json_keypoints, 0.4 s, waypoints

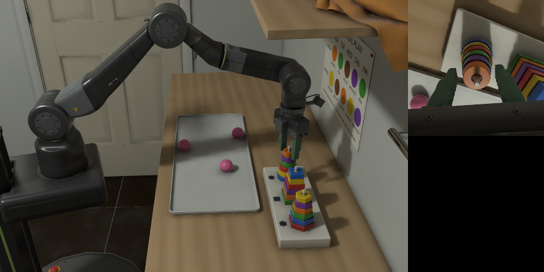R 706 -248 926, 0 0 -100, 16 -99 0, 50. Base. Camera 154 -1232 1619, 25 83 -50, 95 -30 -3
{"arm": {"points": [706.1, -247.8, 1046.2, 700.6, -213.1, 926.2, 711.6, -282.7, 926.2]}, "base": [0.0, 0.0, 0.000]}

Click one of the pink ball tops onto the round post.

{"arm": {"points": [702.1, -246.0, 1070.2, 696.9, -211.1, 950.3, 707.2, -280.8, 950.2]}}
